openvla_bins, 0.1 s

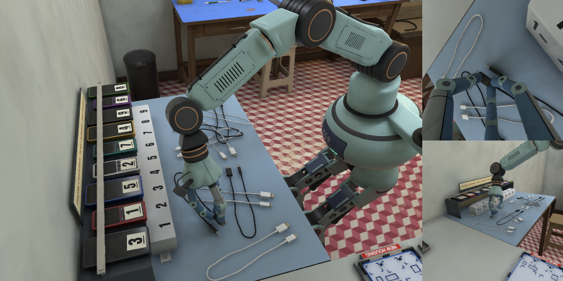R 6 174 766, 26 91 32, -51 -15 84, 14, tips 0 -30 146, 7 0 146, -7 1 146. Base. Camera 672, 0 -75 -66

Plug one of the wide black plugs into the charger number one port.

128 127 128 117 134 123 33 128 128 128 128 128 128 128 128 128 128 128 128
